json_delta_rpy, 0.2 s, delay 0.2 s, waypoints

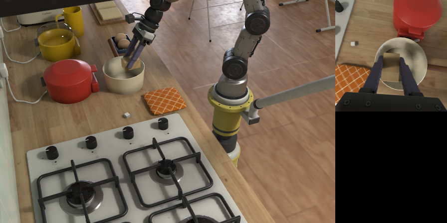R 362 -138 116, 55 4 -84, 8 -100 1, 35. Camera 644 949 849, -28 -70 -66, -93 37 1

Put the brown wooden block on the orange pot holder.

{"arm": {"position": {"x": -53.4, "y": 87.8, "z": -0.2}, "rotation": {"roll": 0.5, "pitch": 0.2, "yaw": 14.3}, "grip": 0.35}}
